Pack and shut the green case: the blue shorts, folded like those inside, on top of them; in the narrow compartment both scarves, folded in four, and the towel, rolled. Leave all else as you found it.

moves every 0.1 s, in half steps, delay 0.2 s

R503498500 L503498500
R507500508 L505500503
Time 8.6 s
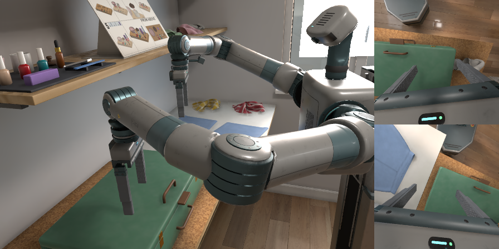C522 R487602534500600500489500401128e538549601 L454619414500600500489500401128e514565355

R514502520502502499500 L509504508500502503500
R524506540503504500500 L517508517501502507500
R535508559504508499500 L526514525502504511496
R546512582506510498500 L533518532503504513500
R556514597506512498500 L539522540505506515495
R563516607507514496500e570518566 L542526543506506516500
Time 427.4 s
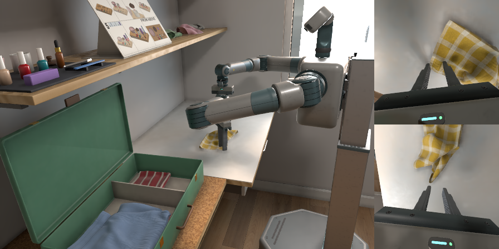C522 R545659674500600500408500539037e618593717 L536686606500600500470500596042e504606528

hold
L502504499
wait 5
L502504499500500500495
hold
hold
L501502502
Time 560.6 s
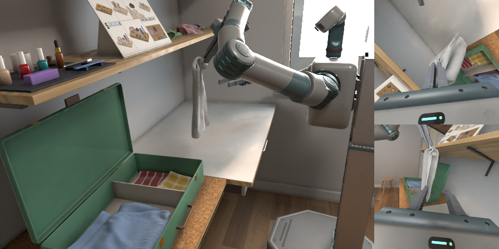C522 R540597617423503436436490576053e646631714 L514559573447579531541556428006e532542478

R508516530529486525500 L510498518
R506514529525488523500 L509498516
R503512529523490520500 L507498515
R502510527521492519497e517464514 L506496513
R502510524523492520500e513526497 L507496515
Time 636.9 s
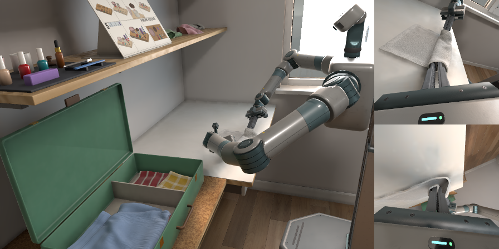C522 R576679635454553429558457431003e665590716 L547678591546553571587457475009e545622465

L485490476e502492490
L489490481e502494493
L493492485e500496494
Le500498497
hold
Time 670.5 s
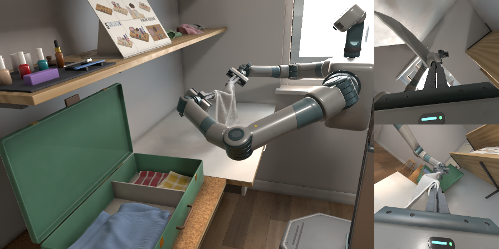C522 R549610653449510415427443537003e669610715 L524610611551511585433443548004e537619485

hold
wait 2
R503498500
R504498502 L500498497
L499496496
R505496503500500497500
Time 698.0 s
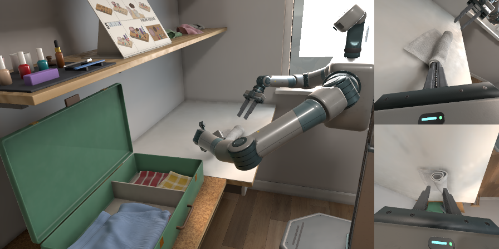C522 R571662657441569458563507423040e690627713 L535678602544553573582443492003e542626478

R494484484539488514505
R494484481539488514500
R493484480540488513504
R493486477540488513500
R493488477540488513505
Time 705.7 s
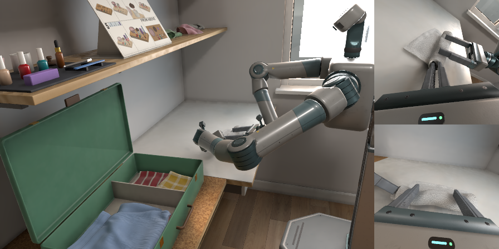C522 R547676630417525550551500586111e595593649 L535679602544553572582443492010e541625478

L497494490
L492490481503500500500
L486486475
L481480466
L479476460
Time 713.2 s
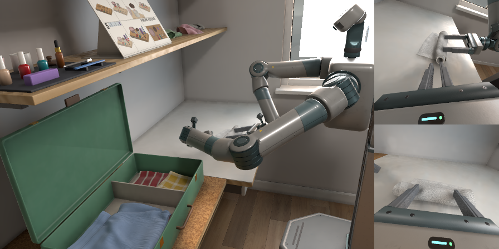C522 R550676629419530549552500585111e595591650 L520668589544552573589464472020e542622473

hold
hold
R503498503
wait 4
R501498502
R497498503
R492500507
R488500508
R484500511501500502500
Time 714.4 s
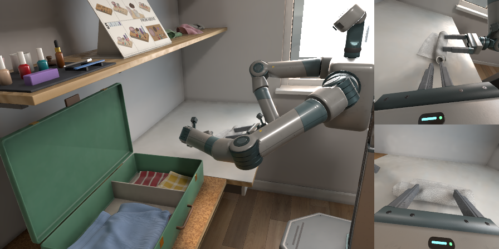C522 R549676629419531549552500586111e595591650 L520668589544552573589464472020e542622473

R482500513
R480500514
R480500514501500502500
R479500515503500503500
R479500515503502503500e498498494
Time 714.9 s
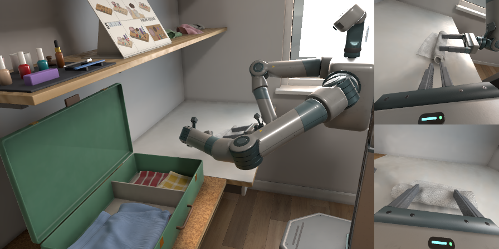C522 R546676631418530549552500586111e595591651 L520668589544552573589464472020e542622473

R479500515503502503500e498498494
R480498514
R480498514503502503500
R480500514
R480502514501502502500
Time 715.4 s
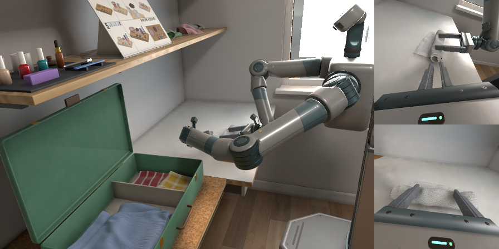C522 R541677634418528551553500585111e595590651 L520668589544552573589464472020e542622473

R480502514
R480500514
R479500515500502503500
R479500515
R480502514
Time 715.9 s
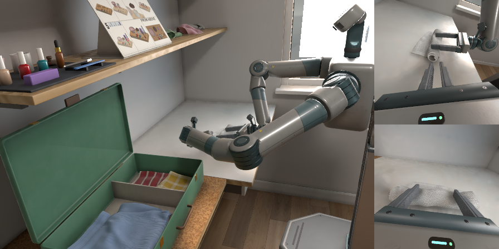C522 R537677637419526552554500584111e596591651 L520668589544552573589464472020e542622473

R482500513
R484500511
R488500510
R491500508
hold
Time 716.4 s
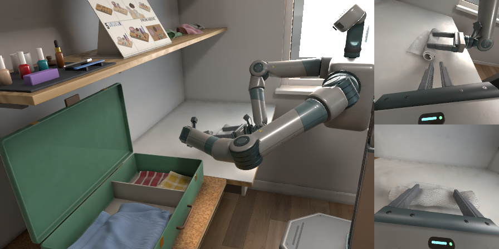C522 R533677639419526552554500584111e596591652 L520668589544552573589464472020e542622473

hold
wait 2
R501500502501502502500
hold
hold
R501498502500500500500
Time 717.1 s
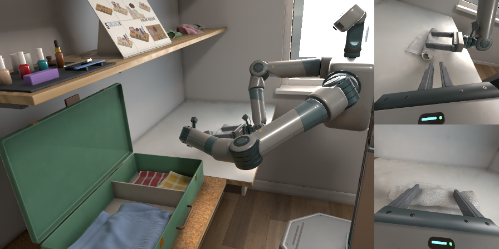C522 R532678640419525553554500584111e596591653 L520668589544552573589464472020e542622473

hold
hold
hold
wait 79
R506486498500498497497
R510472497500498494500e508482522
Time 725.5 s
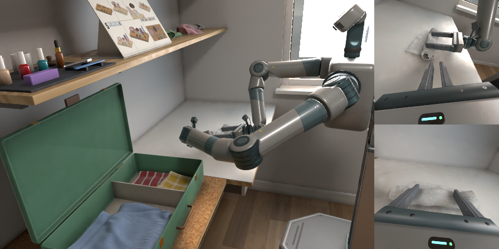C522 R532678640419525553555500584111e596591652 L520668589544552573589464472020e542622473

R516454494501496489500
R518446493503494485497
R516446491507490478500
R512454492510486475500
R510462494513484473500
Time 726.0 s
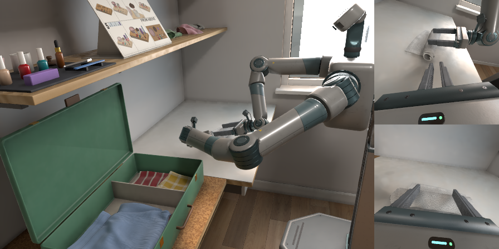C522 R534671639420530551553496585105e597586656 L520668589544552573589464472020e542621473

R507468496514484470497
R507470496515484469500e515434511
R507472496515482469500e521448524
R507476496514482470500e524462534
R507478496514482470496e525472539
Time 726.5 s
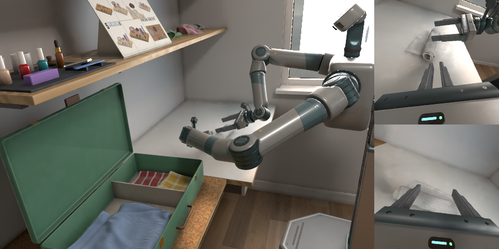C522 R535664637421541546541478589102e599571657 L520668589544552573589464472020e542621473

R509482498514482470500e525478539
R506484498514482470500e523484533
R507486499515482469500e520476523
R507488499515482469495e518478521
R507490499514482470500e517484520
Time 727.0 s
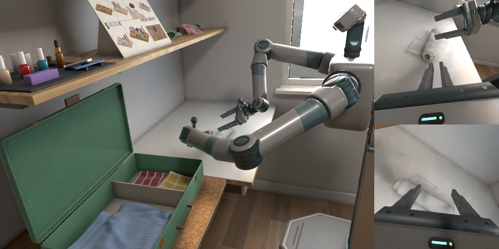C522 R536661637426553542523462590098e604564664 L520668589544552573589464472020e542622473

R507492499514482470500e517492523
R507496499514482470500e511488509
R506498500515482471497
R504500499513480473500e508486506
R505500496512476474500e511496516
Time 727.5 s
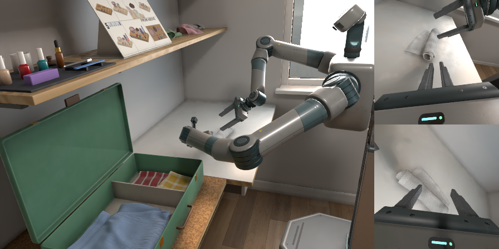C522 R537660637433563539503450587090e607560668 L520668589544552573589464472020e542622473

R506502498510474475500
R504504499510472475496e515500524
R504504499512472477500
R503504497510472475500e511502516
R506506498512472477500
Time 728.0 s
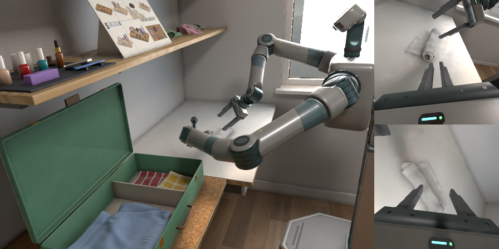C522 R537660636439572534480444580086e609558670 L520668589544552573589464472020e542621473

R506508498510472475497e508504512
R506508500509472477500e505500506
R504510499509474477500e503498503
R504512499509472477500e501504504
R504514499512472477496e500512506
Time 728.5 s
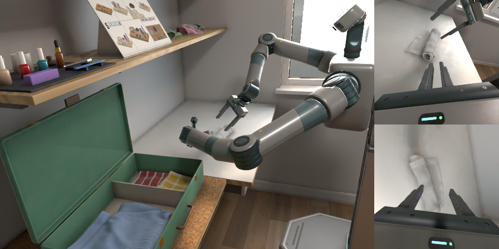C522 R538662636445579529456444570083e611557673 L520668589544552573589464472020e542622473

R506514500512472477500e498514504
R506516500510472475500
R506516500510474478500
R504516499507478481500
R503514500505482485500
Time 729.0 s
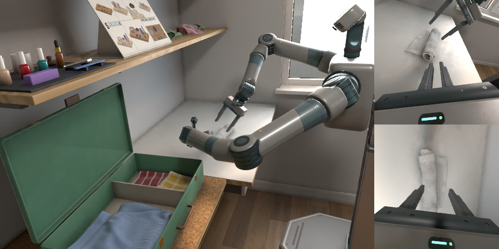C522 R538665636454585525435448555079e611558673 L520668589544552573589464472020e542622473

R503510500505486488500e494514500
hold
hold
hold
hold
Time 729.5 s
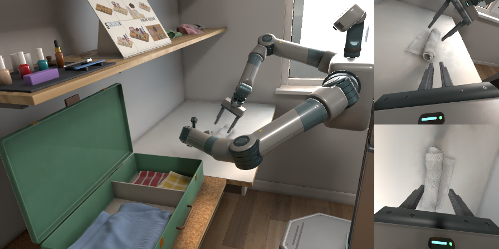C522 R538668636459588524425453546079e610558672 L520668589544552573589464472020e542621473

hold
R504500505499500498500
R504500507497500497500
R506502513496500493500
R506502516494500490503
R507504520491500487500
R508506522490500485500
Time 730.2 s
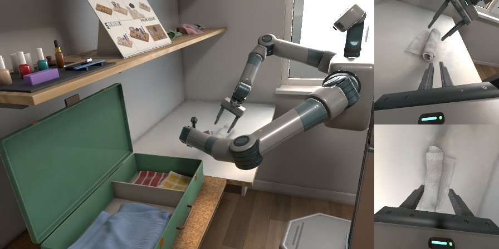C522 R538668636461589523424454546079e611559673 L520668589544552573589464472020e542621473

R508510522489502484500
R508512522489502484500
R508514519490500482500
R510518518490500482500
R510526515489500484500
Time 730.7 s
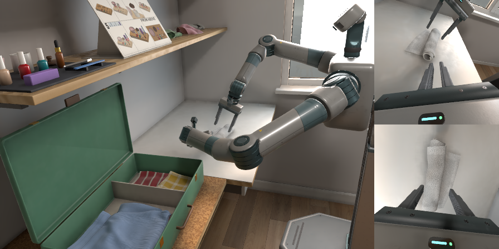C522 R539670641471594518420466549082e613560677 L520668589544552573589464472020e542621473

R510536515489500484500
R509544513490500485500
R509548513491500487500
R508542509492500488500
R507532505495500491500
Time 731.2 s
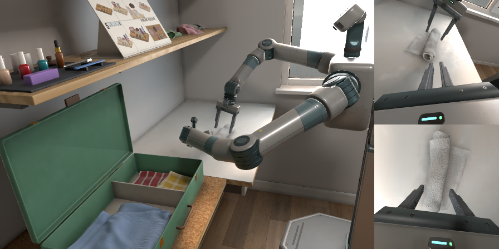C522 R541676644482598511416479551082e613567679 L520668589544553573589464472020e542621473

R505520503
hold
hold
hold
hold
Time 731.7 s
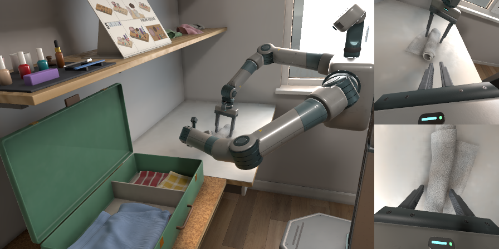C522 R541682645488599507415486551082e612573680 L520668589544552573589464472020e542621473

R503498500500500500497
hold
R503498500500500500491
hold
R502500499
hold
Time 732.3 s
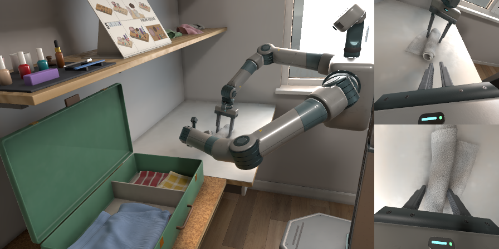C522 R541682645488599507415486551070e612573680 L520668589544552573589464472020e542621473

R503500500498500501492
Re497500497
R503500500498500501492
R503500500500500500500
R503500500500500500492
hold
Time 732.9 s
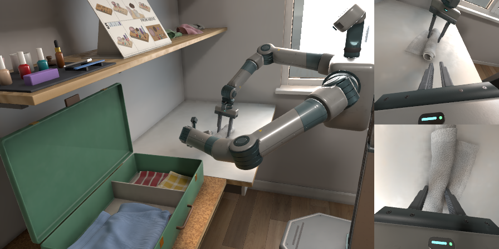C522 R541683645488599507415486551054e612573679 L520668589544552573589464472020e542622473

R503498500500500500497
R503498500500500500492
hold
R503500500500500500497
hold
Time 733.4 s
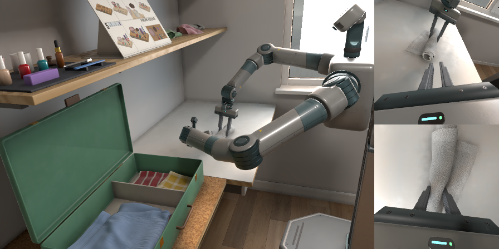C522 R541683645488599507415486551038e612572679 L520668589544552573589464472020e542622473

hold
hold
R503498500500500500496
hold
hold
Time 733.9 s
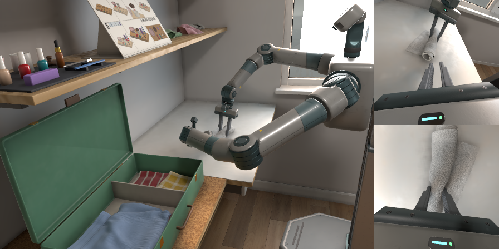C522 R541683645488599507415486551032e612572679 L520668589544552573589464472020e542622473

hold
hold
hold
R501500502500500500497
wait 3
R504498502500500500497
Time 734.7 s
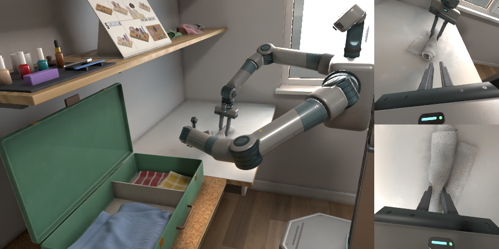C522 R541683645488599507415486551029e612573679 L520668589544552573589464472020e542622473

hold
R504498502500500500497
R503500500
hold
hold
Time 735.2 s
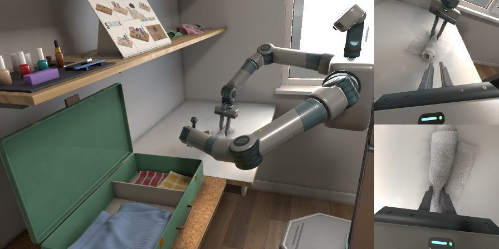C522 R541683645488599507415486551024e612573679 L520668589544552573589464472020e542622473

hold
R503496500499500498500 L503496500500500503500
R504492499496500495500 L502494499502502506504
R504488499493502492500 L502490499505506509500
R507484499492502488500 L500486497508508512503
R509478498490502485500 L500484497509510513500
R510474497490500482500 L500482497509512516504
R512472495489502481503 L500480497510512518500
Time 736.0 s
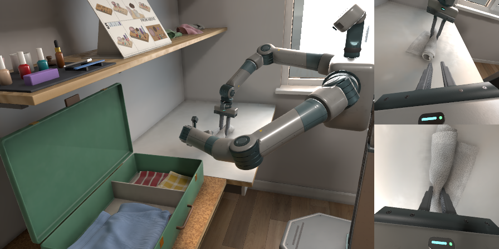C522 R542682645492600505415491552024e612573679 L520667589544553573590468469026e542621472

R512472492489502481500 L499480496511514519503
R510472494487504482497 L499480496511514519500
R510472494487506482500 L499482496511514519500
R510470494486510483500 L497480497510512518500
R512472492487514485500 L497480497511512516505
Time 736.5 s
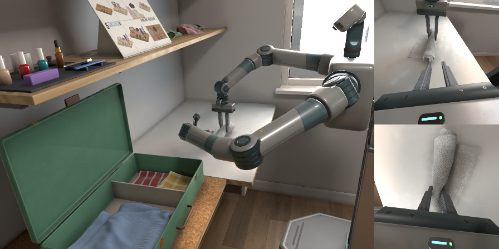C522 R543677644505600497416505553025e611575679 L519664588544553573590481460033e542621472

R511472491488516486500 L499480498513512518500e497494503
R512472492488518486500 L500480497513512518503
R512472492488518486500 L500480497513512518500
R512472492488518486500 L499480496511512516503
R511472491487518488500 L497480497511514516500
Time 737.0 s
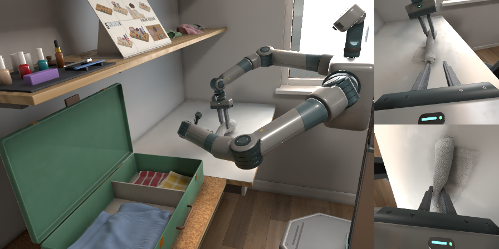C522 R545672642514598488422519559025e611576678 L519661588543552573587496451041e542620471

R513474491488518486500 L497480497511514516503
R512474490487518488500 L499480498514512517500
R514472488488518486500 L499480498514512517500
R512474490490518488500 L500482497513512515500
R512476492491516489500 L500484497510510515503
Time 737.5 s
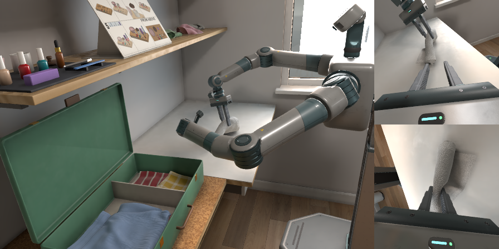C522 R547667640521595478432531566025e611577678 L518657587544551574582510444047e542619471

R510482494492512491500 L500488497508508512500
R509486495495510494500 L502490499505506509500
L502494499504504505500
hold
L503496500
